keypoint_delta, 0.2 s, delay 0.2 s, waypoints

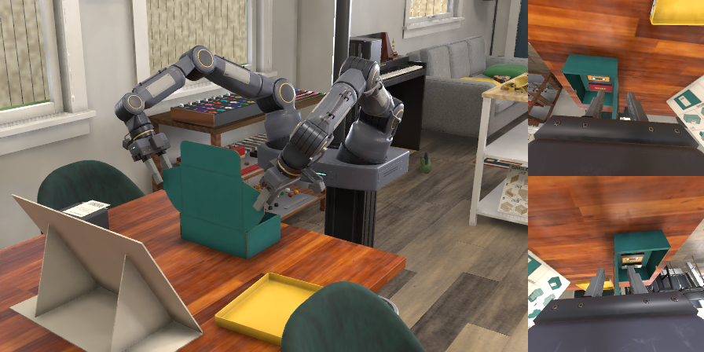R -279 558 1678, 46 83 -32, 58 0 82, 40. L 2 558 1479, -46 83 32, -58 0 -82, 40. Base. Camera 734, 0 31 95, 100 0 0

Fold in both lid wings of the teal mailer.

R504506497521501535475501470 L496505503525501532479501467 B500499500
